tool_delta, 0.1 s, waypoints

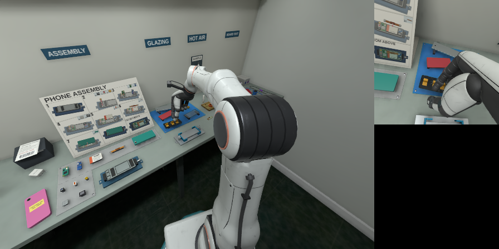R -76 472 618, -23 94 -26, -31 18 93, 5, tips 22 47 176, 23 84 178, 9 62 105, -14 57 94, -30 55 84. Camera 580, 0 65 76, 100 0 0

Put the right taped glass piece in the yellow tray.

R476525498500505498502t500499500i500503501m500500500r500501500l501500500
